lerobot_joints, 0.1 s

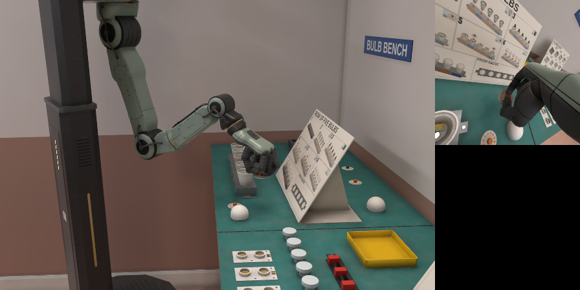R joints 63 10 115 0 -86 -1, 345 -476 105, 2 -4 -100, 46 -89 5, 1, tips 22 41 128, 25 68 130, 8 54 76, -13 51 67. Torso joints 640. Base. Camera -460 -1529 593, 50 82 -28, 85 -53 -2
{"j1.pos": 62.9, "j2.pos": 10.4, "j3.pos": 115.1, "j4.pos": 0.2, "j5.pos": -85.9, "j6.pos": -0.6, "grip.pos": 1, "thumb_x.pos": 22.3, "thumb_y.pos": 40.9, "thumb_z.pos": 128.0, "index_x.pos": 24.8, "index_y.pos": 67.7, "index_z.pos": 130.0, "middle_x.pos": 8.0, "middle_y.pos": 53.7, "middle_z.pos": 76.1, "ring_x.pos": -13.3, "ring_y.pos": 51.4, "ring_z.pos": 67.4, "t1.pos": 640.3, "forward.pos": 0.0, "left.pos": 0.0, "turn_left.pos": 0.0}

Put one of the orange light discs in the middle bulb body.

{"j1.pos": 57.4, "j2.pos": 7.3, "j3.pos": 120.5, "j4.pos": -2.4, "j5.pos": -88.8, "j6.pos": 2.6, "grip.pos": 0, "thumb_x.pos": 23.2, "thumb_y.pos": 45.8, "thumb_z.pos": 126.1, "index_x.pos": 25.6, "index_y.pos": 62.8, "index_z.pos": 127.6, "middle_x.pos": 8.0, "middle_y.pos": 53.7, "middle_z.pos": 76.0, "ring_x.pos": -13.3, "ring_y.pos": 50.6, "ring_z.pos": 67.8, "t1.pos": 640.3, "forward.pos": 0.0, "left.pos": 0.0, "turn_left.pos": 0.0}
